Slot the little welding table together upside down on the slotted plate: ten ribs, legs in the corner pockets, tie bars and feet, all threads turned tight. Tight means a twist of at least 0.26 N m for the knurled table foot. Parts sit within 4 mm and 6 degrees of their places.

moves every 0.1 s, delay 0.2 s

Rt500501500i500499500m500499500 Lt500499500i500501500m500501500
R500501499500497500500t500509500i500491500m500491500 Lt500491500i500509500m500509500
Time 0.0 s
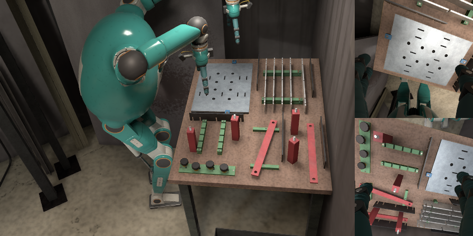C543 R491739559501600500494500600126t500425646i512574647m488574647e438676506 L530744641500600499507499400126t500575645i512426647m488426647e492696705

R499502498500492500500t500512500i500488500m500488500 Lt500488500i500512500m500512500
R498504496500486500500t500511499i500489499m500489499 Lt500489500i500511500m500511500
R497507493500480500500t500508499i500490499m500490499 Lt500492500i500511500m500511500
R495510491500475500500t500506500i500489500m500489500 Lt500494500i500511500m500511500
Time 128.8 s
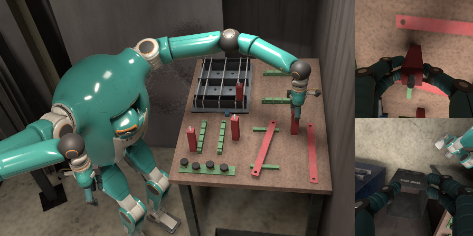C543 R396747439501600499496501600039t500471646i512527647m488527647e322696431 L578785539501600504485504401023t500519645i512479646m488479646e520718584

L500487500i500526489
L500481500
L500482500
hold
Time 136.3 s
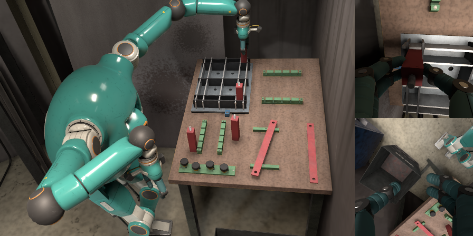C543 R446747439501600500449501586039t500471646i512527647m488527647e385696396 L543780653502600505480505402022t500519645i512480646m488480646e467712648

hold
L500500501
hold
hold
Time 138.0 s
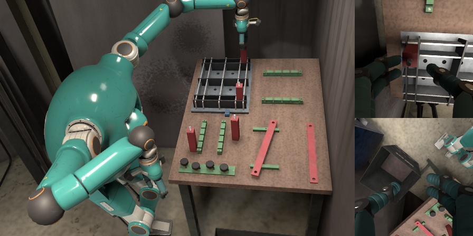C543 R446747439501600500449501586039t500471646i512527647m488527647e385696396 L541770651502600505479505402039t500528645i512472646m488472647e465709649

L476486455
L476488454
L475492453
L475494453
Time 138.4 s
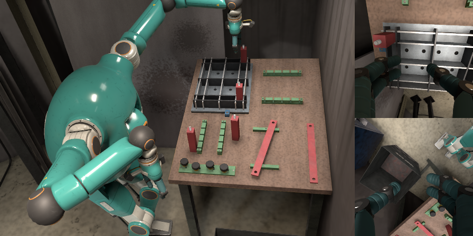C543 R446747439501600500449501586039t500471646i512527647m488527647e385696396 L532760635502600505479506402039t500528645i512472646m488472647e459703653

L475495452
L475497452
L475498453e506496495
L475500453e510495492
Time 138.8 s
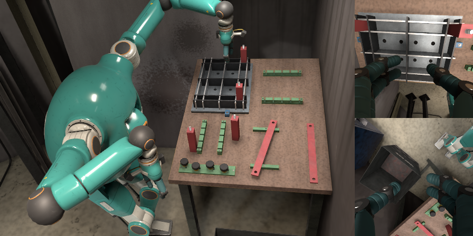C543 R446747439501600500449501586039t500471646i512527647m488527647e385696396 L518757612502600505479505402039t500528645i512472646m488472647e457701653

L475500453
L475501452
L475502452
L475503453
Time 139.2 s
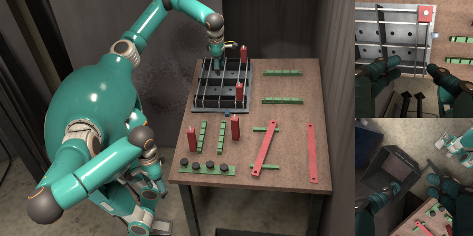C543 R446747439501600500449501586039t500471646i512527647m488527647e385696396 L506757591501600505479506402039t500528645i512472646m488472647e461699650

L474504452499499500500e524498476
L474505452e525496473
L475505453e526497469
L475506453e528500465
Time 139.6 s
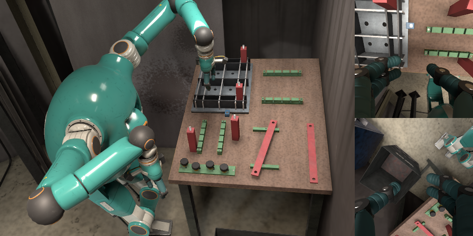C543 R446747439501600500449501586039t500471646i512527647m488527647e385696396 L494759571501600505480505402039t500528645i512472646m488472647e471699641

L475508453e527499461
L475511454
L476510454499500500500
L477514457
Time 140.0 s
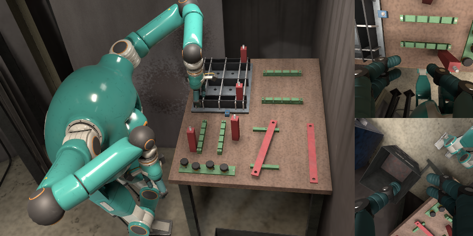C543 R446747439501600500449501586039t500471646i512527647m488527647e385697396 L482762551501600506480506402039t500528645i512472646m488472647e483699625

L480516463
L486516475
L492515486
L497509494e502502493
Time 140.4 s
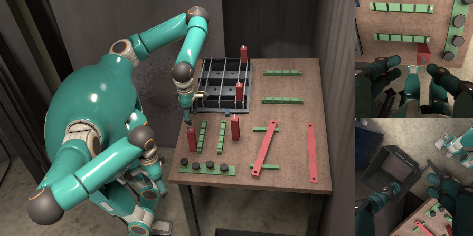C543 R446747439501600500449501586039t500471646i512527647m488527647e385696396 L474767535501600505480506402039t500528645i512472646m488472647e491701604

hold
L500500500
hold
L500502500
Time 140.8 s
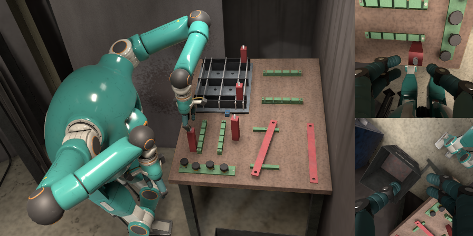C543 R446747439501600500449501586039t500471646i512527647m488527647e385696396 L471771531501600505480505402039t500528645i512472646m488472647e492702599

L501509499499499501500
L501518498
L501521499
L500519499
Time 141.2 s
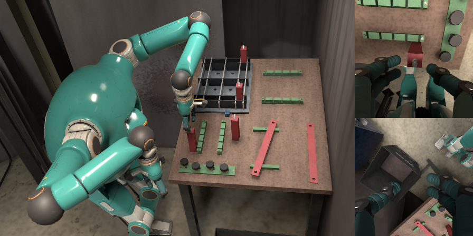C543 R446747439501600500449501586039t500471646i512527647m488527647e385696396 L471774531500600504481504402039t500528645i512472646m488472647e493703599

L500516500
L500514500
L500512500
L500509500
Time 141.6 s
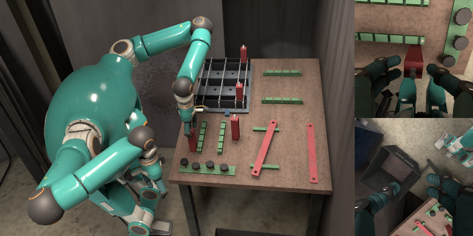C543 R446747439501600500449501586039t500471646i512527647m488527647e385696396 L472782531500600504481504402039t500528645i512472646m488472647e494709598

L500505500
hold
hold
Lt500496500i500503500m500504500
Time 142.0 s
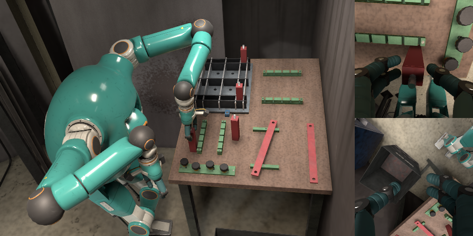C543 R446747439501600500449501586039t500471646i512527647m488527647e385696396 L472785531500600504481504402039t500528645i512472646m488472647e494711598

Li500504500m500505500
Lt500496500m500505500
Lt500496500i500504500m500505500
Lt500496500i500504500m500505500
Lt500496500m500505500
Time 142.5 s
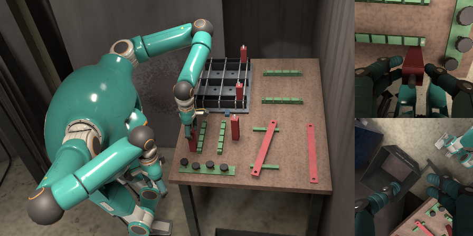C543 R446747439501600500449501586039t500471646i512527647m488527647e385696396 L472785531500600504481504402031t500524645i512476646m488477646e494712598

Lt500498500i500504500m500499500
Lt500499500i500499501m500501500
Lt500488496i500508498m500511497
Lt500475489i500518493m500521492
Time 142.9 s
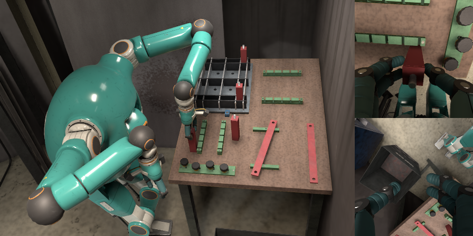C543 R446747439501600500449501586039t500471646i512527647m488527647e385696396 L472785531500600504481504402026t500522646i512479646m488478647e494711598

L500499500t500467482i500526489m500528488
L500496500m500527488
L500491500i500526489m500528488
L500485500
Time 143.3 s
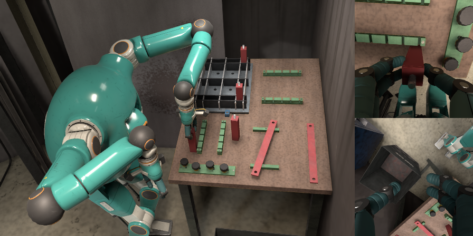C543 R446747439501600500449501586039t500471646i512527647m488527647e385696396 L472785531500600504481504402022t500519645i512480646m488480647e494711598

L500481500
L500486500
hold
L500499500
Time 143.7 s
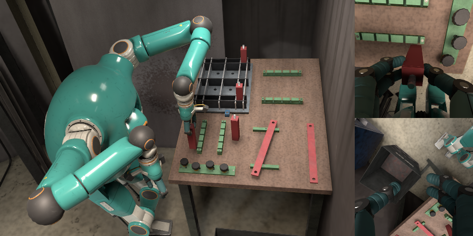C543 R446747439501600500449501586039t500471646i512527647m488527647e385696396 L472779531500600504481504402022t500519644i512480646m488480647e494708599

hold
L500498501
L500491504e497491503
L501483509
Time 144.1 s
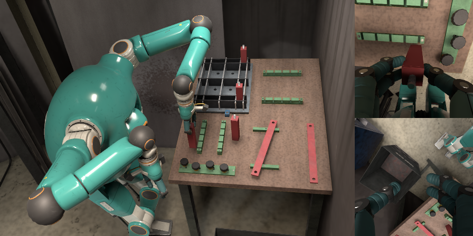C543 R446747439501600500449501586039t500471646i512527647m488527647e385696396 L472778531500600504481504402022t500519644i512480646m488480647e494708599

L504477520
L505476533
L507478542501500500500
L507481547
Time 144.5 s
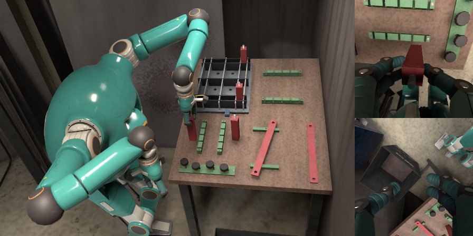C543 R446747439501600500449501586039t500471646i512527647m488527647e385696396 L472772535500600504481504402022t500519644i512480646m488480647e491703605

L507484550
L507487550501501500500e466493551
L507491551e461494547
L508493551e457496544
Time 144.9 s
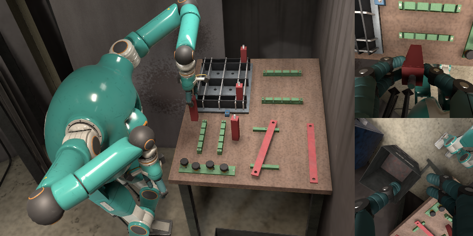C543 R446747439501600500449501586039t500471646i512527647m488527647e385696396 L476763558500600504481504402022t500519644i512480646m488480647e482699627

L508496551
L508499550
L507504546501500500500
L506510540
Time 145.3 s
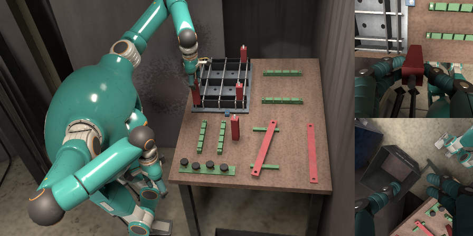C543 R446747439501600500449501586039t500471646i512527647m488527647e385697396 L480761580500600504480504402022t500519644i512480646m488480647e463698647

L504514527
L502514514501501500500
L500508504
L500502501
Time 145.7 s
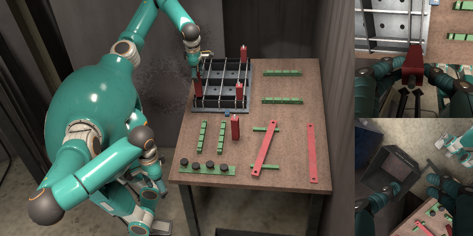C543 R446747439501600500449501586039t500471646i512527647m488527647e385697396 L483766595500600505480505402022t500519644i512480646m488480647e449699657

hold
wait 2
L500502499
L500504499500499500500
L499505499
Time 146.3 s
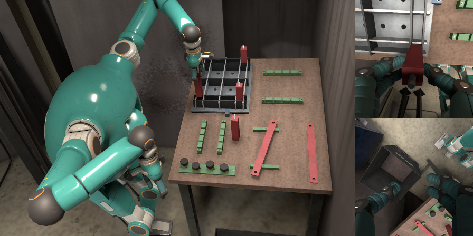C543 R446747439501600500449501586039t500471646i512527647m488527647e385697396 L483767595500600505479505402022t500519644i512480646m488480647e448699658

L500505499
L500505499
L500504500
L500504500
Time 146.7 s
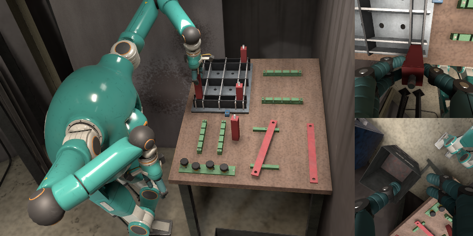C543 R446747439501600500449501586039t500471646i512527647m488527647e385697396 L483770595500600505480505402022t500519644i512480646m488480647e449700657

L500505500
L500505500
L500505500
L500505500
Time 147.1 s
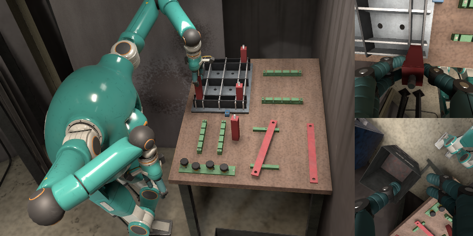C543 R446747439501600500449501586039t500471646i512527647m488527647e385697396 L483772595500600505480505402022t500519644i512480646m488480647e450701657

L499505500
L499505500
L500505500
L500505500t500469484i500526488m500528487
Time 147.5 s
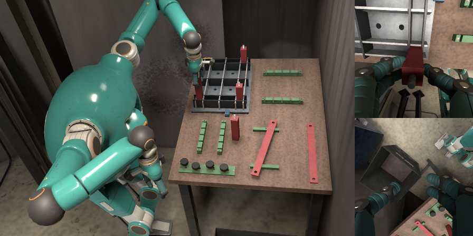C543 R446747439501600500449501586039t500471646i512527647m488527647e385697396 L483775595500600505480505402022t500519644i512480646m488480647e450701657

L500505500
L500505500
L500505500
L500505500
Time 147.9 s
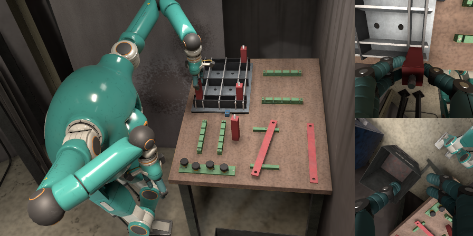C543 R446747439501600500449501586039t500471646i512527647m488527647e385697396 L483777595500600505480505402022t500519645i512480646m488480647e451702657

L500504500
L500504499
L500505499
L500505500
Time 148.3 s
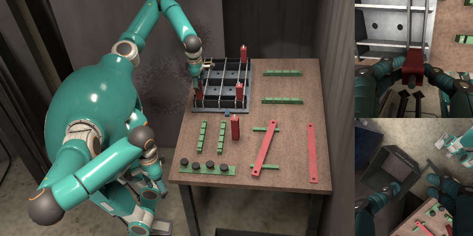C543 R446747439501600500449501586039t500471646i512527647m488527647e385697396 L483780595500600505480505402022t500519645i512480646m488480647e451703657

L500505500
L500503500
hold
hold
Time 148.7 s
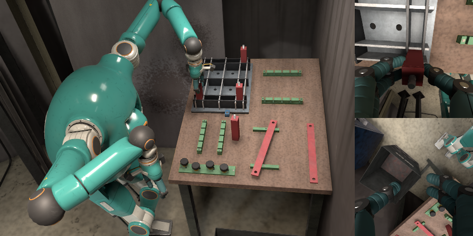C543 R446747439501600500449501586039t500471646i512527647m488527647e385697396 L483782595500600505480505402022t500519644i512480646m488480646e452703657

L500502500t500482493i500515494m500516494
Lt500498500i500502500m500502500
Lt500501500i500499500m500499500
L500501500t500503500i500498500m500498500
L500500500t500503500i500497500m500497500
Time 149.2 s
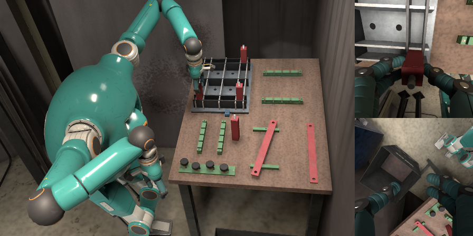C543 R446747439501600500449501586039t500471646i512527647m488527647e385697396 L483782595500600505480505402022t500519645i512480646m488480647e452703657

L500497500t500506500i500495500m500494500
L500489500t500506500i500495500
L500480500i500497500
L501472498500501500500
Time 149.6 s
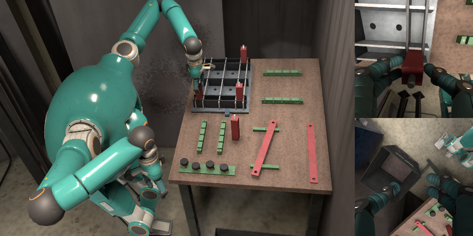C543 R446747439501600500449501586039t500471646i512527647m488527647e385697396 L483782595500600505480505402031t500524645i512476646m488476647e452703657

L504468494
L512470483500501500500e516493490
L519474471500502500500
L525481463500502500500
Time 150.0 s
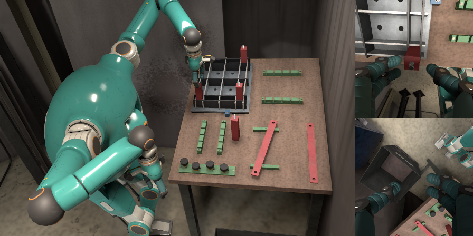C543 R446747439501600500449501586039t500471646i512527647m488527647e385697396 L484769593500600505479505402039t500528645i512473646m488472647e451701657

L527488459500502500500t500501501
L528492457499502500500
L528496457499502500500e537500464
L528499458500502499500
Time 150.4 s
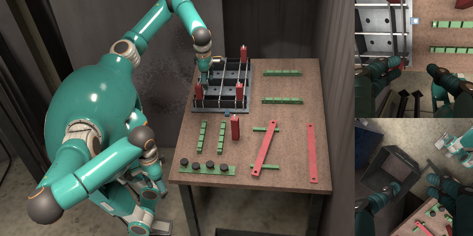C543 R446747439501600500449501586039t500471646i512527647m488527647e385696396 L493762579501600505476505403039t500529645i512473646m488472647e467700645

L528502458500502499500
L528506458499502500500
L527510459499503500500
L524515463
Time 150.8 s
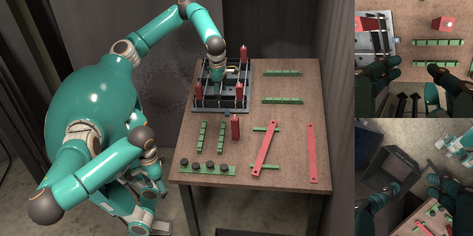C543 R446747439501600500449501586039t500471646i512527647m488527647e385697396 L507761557501600505473505404040t500529646i512473646m488472647e482701628

L520518469500502499500
L513518480
L506515490499501499500
L502509497
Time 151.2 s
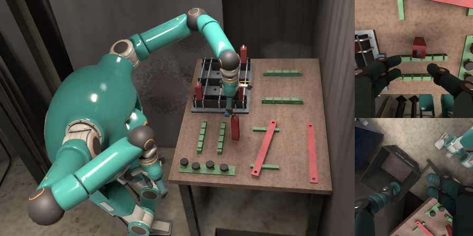C543 R446747439501600500449501586039t500471646i512527647m488527647e385697396 L516768542500600505470505405040t500529646i512473646m488472647e490706611

hold
hold
L500500500
L500502500
L500510499
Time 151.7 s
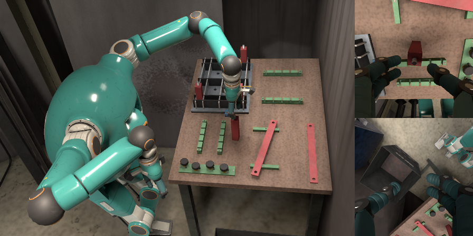C543 R446747439501600500449501586039t500471646i512527647m488527647e385697396 L517771540501600504469504405040t500529646i512473646m488472647e492708608

L500518499
L500520499
L500519500e501505498
L500517500
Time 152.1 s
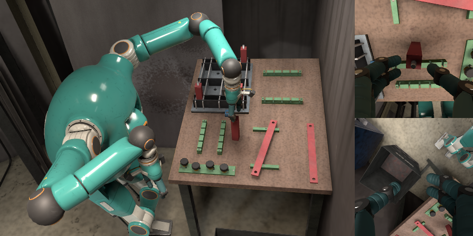C543 R446747439501600500449501586039t500471646i512527647m488527647e385697396 L517775540501600504470504405040t500529646i512473646m488472647e492710608

L500514500
L500512500
L500508500
L500505500
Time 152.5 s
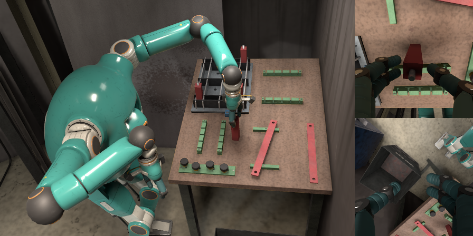C543 R446747439501600500449501586039t500471646i512527647m488527647e385696396 L517782540501600504469504405040t500529646i512473646m488472647e492713607

hold
hold
Lt500495500i500504501m500505500
Lt500494500m500506500
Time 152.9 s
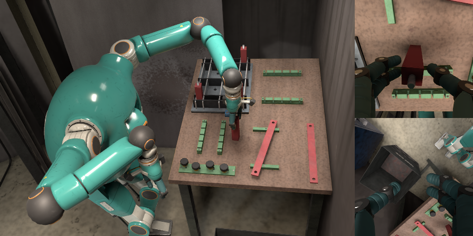C543 R446747439501600500449501586039t500471646i512527647m488527647e385696396 L517785540501600504470504405040t500529646i512473646m488472647e493714607

Lt500494500i500505500m500506500
Lt500494500i500506500m500506500
Lt500494500i500506500m500506500
Lt500497500i500506500m500500499
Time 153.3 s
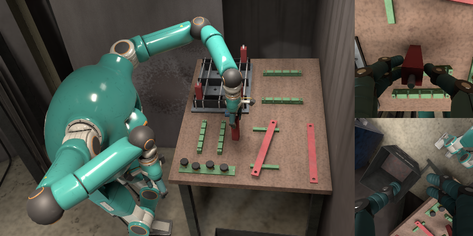C543 R446747439501600500449501586039t500471646i512527647m488527647e385696396 L517785540501600504470504405030t500524646i512476647m488477647e493714607

Lt500492497i500506498m500506498
Lt500479491i500515494m500516494
Lt500469483i500524489m500526489
Lt500467481i500527487m500527488
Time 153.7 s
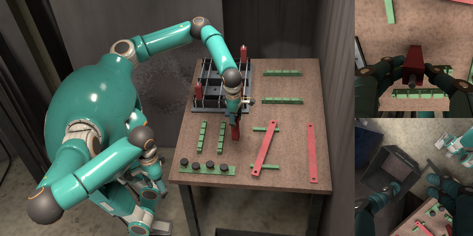C543 R446747439501600500449501586039t500471646i512527647m488527647e385696396 L517785540501600504470504405024t500521646i512480647m488479647e493714607

L500498500t500467482m500528488
L500495500
L500490500
L500485500
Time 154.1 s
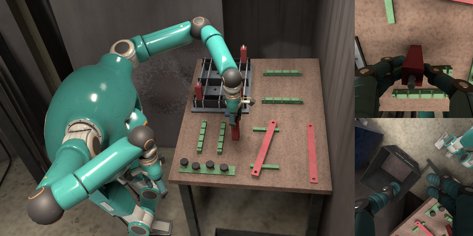C543 R446747439501600500449501586039t500471646i512527647m488527647e385696396 L517785540501600504470504405022t500519645i512480647m488480646e493714607

L500480500
L500486500
hold
hold
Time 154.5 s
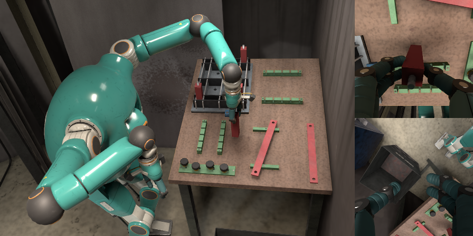C543 R446747439501600500449501586039t500471646i512527647m488527647e385696396 L517779540501600504470504405022t500519645i512480647m488480646e492712608

L500499500
L500498501
L499491506
L497483514
L495480527501499500500
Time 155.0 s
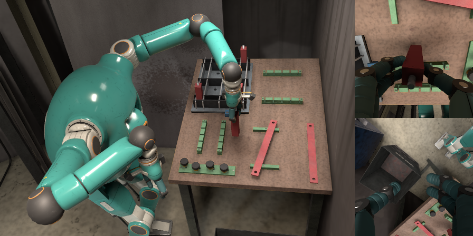C543 R446747439501600500449501586039t500471646i512527647m488527647e385696396 L517778540501600504470504405022t500519645i512480647m488480646e492711608

L493480540501498500500
L491482549500498500500
L490485553500498500500
L489487554
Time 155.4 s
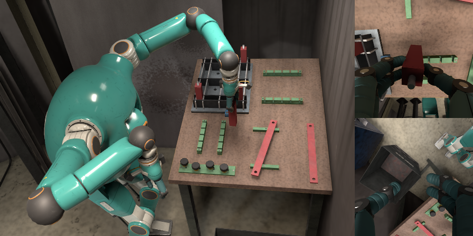C543 R446747439501600500449501586039t500471646i512527647m488527647e385696396 L515770551501600505471505404022t500519645i512480647m488480646e488707618

L490488554500499500500e466489540
L490490554501498500500
L490491554
L490492554500499501500
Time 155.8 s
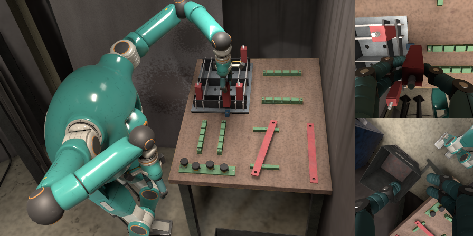C543 R446747439501600500449501586039t500471646i512527647m488527647e385696396 L512765575502600504473504404022t500519645i512480647m488480646e475703638

L490493554500498501500
L489494555
L489495555501499500500
L490496555501499500500
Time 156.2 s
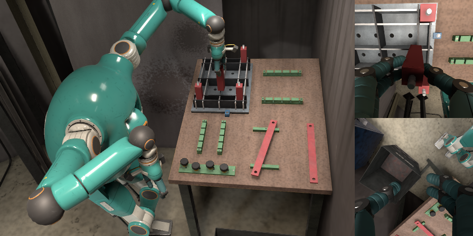C543 R446747439501600500449501586039t500471646i512527647m488527647e385696396 L508762599501600504476504403022t500519645i512480647m488480646e458701652

L490497554501498500500
L490498554
L490499555500499500500
L489501555500498501500e472499506
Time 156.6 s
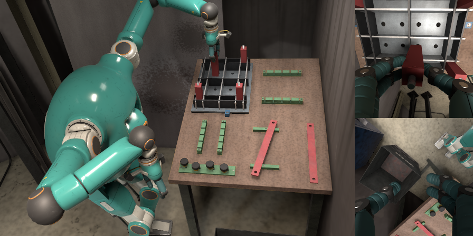C543 R446747439501600500449501586039t500471646i512527647m488527647e385696396 L504760623501600505477505403022t500519645i512480647m488480646e441699661

L489503554
L491506550501499500500
L491510545501498500500
L494512532
